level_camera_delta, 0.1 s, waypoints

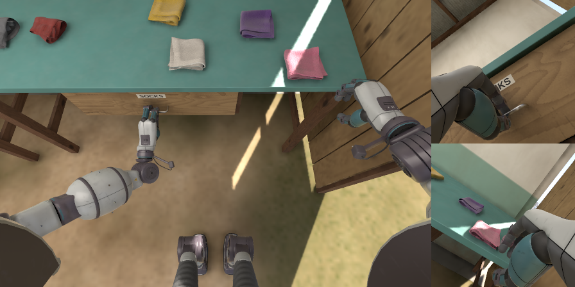R 361 523 314, 0 92 40, 0 -40 92, 33, tips 21 31 153, 30 85 154, 6 85 155. L -251 776 438, 0 36 93, 0 93 -36, 1, tips 22 -48 153, 30 -70 154, 6 -70 154. Base. Head 0 69. Camera 1430, 0 93 36, 100 0 0

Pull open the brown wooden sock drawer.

R499500501501499501499t500499500i500500500m500500500 L500500502499501500499t503472487i499520492m501509495 B501500500 E500499
